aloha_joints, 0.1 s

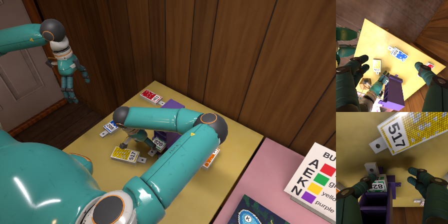R joints 107 42 -88 119 68 -84 23, 434 -41 51, 32 -8 -94, 17 99 -3, 69, tips 0 -44 145, 12 43 147, -12 42 147. L joints 105 83 -55 120 -67 97 82, 403 221 258, 3 -9 -100, 96 29 0, 102, tips 0 60 146, 12 -59 147, -12 -59 147. Torso joints 429. Base. Camera -21 -403 832, 61 34 -72, 49 -87 0
[1.825, 1.453, -0.963, 2.086, -1.171, 1.697, 1.430, 0.81, 0.000, 0.060, 0.146, 0.012, -0.059, 0.147, -0.012, -0.059, 0.147, 1.869, 0.728, -1.543, 2.078, 1.184, -1.472, 0.407, 0.55, 0.000, -0.044, 0.145, 0.012, 0.043, 0.147, -0.012, 0.042, 0.147, 0.429, 0.000, 0.000, 0.000]

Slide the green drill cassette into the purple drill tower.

[1.828, 1.448, -0.964, 2.079, -1.172, 1.701, 1.429, 0.81, 0.000, 0.060, 0.145, 0.012, -0.059, 0.146, -0.012, -0.059, 0.147, 1.849, 0.748, -1.552, 2.083, 1.148, -1.437, 0.392, 0.56, 0.000, -0.044, 0.147, 0.012, 0.043, 0.147, -0.012, 0.043, 0.147, 0.428, 0.000, 0.000, 0.000]
